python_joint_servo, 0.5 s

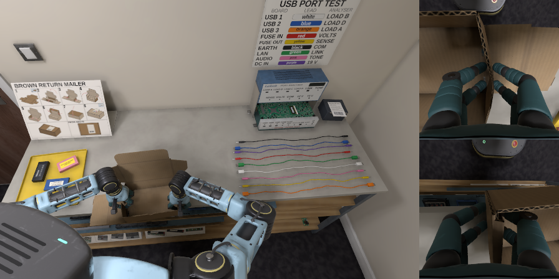R joints 45 42 -76 101 58 -75 -35, 409 -138 869, -1 10 -99, -3 99 10, 5, tips 19 -10 128, 19 10 128, -19 11 128, -19 -9 129. L joints 52 31 -80 95 57 -83 -25, 430 97 888, 0 0 -100, -4 100 0, 8, tips 18 13 130, 19 -11 130, -19 -12 131, -19 13 131. Torso joints 822. Base. Camera 36 -215 1849, 59 -7 -80, -8 -100 3
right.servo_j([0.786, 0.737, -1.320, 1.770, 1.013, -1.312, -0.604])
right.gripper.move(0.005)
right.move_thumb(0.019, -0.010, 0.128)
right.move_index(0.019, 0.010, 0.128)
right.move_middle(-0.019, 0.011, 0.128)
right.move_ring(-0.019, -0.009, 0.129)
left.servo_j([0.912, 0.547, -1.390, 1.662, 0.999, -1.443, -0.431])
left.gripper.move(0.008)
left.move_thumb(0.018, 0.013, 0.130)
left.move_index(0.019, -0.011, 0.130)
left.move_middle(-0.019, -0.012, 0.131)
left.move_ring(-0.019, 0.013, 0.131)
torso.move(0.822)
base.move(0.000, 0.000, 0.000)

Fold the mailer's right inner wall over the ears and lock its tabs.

right.servo_j([0.785, 0.736, -1.320, 1.767, 1.013, -1.309, -0.607])
right.gripper.move(0.000)
right.move_thumb(0.018, -0.005, 0.127)
right.move_index(0.019, 0.001, 0.123)
right.move_middle(-0.019, -0.001, 0.123)
right.move_ring(-0.019, 0.004, 0.122)
left.servo_j([0.972, 0.516, -1.255, 1.725, 1.141, -1.424, -0.382])
left.gripper.move(0.012)
left.move_thumb(0.018, 0.015, 0.131)
left.move_index(0.019, -0.014, 0.131)
left.move_middle(-0.019, -0.015, 0.131)
left.move_ring(-0.019, 0.014, 0.131)
